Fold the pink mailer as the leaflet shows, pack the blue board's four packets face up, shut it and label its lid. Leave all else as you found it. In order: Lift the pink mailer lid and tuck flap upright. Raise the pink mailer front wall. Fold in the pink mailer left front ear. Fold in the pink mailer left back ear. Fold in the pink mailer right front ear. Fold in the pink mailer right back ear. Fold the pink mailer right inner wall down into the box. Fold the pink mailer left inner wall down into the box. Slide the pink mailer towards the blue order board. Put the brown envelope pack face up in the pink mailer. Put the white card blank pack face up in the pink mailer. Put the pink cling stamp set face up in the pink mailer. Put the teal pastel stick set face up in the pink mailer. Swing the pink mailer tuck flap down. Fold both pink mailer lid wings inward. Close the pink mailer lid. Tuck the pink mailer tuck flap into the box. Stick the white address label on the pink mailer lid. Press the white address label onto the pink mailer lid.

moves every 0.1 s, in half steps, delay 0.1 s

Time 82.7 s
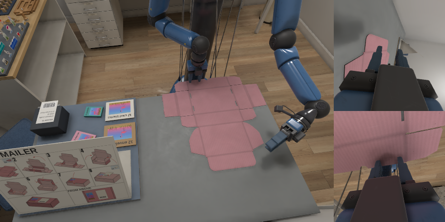C560 R533690409499600500401499488040e483636471 L593668305423535446461408496036e621630413

R500518497 L498500501500500500500
R500514497
R500512497
hold
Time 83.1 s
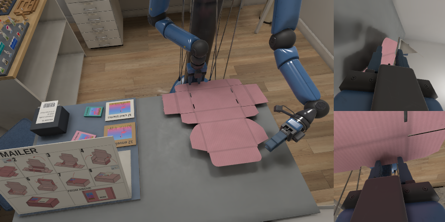C560 R533694409500600500401500488040e483636471 L593668306423535446461408496036e621630413

hold
hold
L488500492498500501500
L473504483497500500500
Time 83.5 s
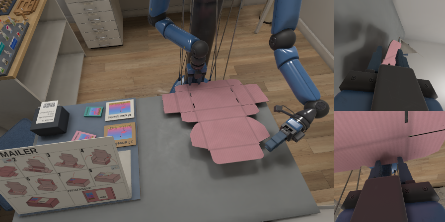C560 R533694408500600500401500488040e484636471 L593668305423535446461408496036e621630413

L464508478
L461510475
L468506477
R500498500 L476500484
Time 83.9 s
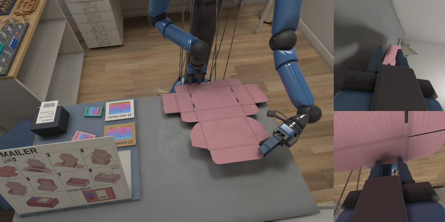C560 R533694408500600500401500488040e484636471 L584670300423534446461408497036e619627408

R499488498 L485492492
R497474497500500500540 L490486498
R494458492500500500540 L496488501
R487450487500496500540
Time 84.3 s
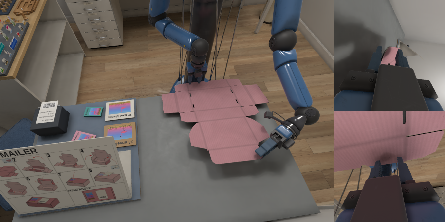C560 R532690408500600500401500488040e484636471 L581668299423534446461408497036e617626406

R476458471500468500540
R463470455500436500536
R453478443500424500500
R445484434498424501500
